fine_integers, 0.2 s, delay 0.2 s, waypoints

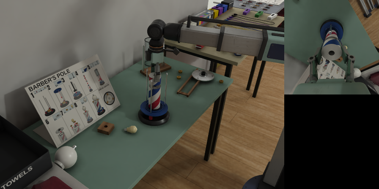R 290 -692 241, 0 0 -100, 68 74 0, 57. Base. Camera 1225 -81 893, -67 -49 -56, -59 80 0
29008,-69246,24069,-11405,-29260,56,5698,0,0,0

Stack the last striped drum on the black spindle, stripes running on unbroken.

29002,-69231,22250,-11429,-29298,71,4710,-16,-4,0
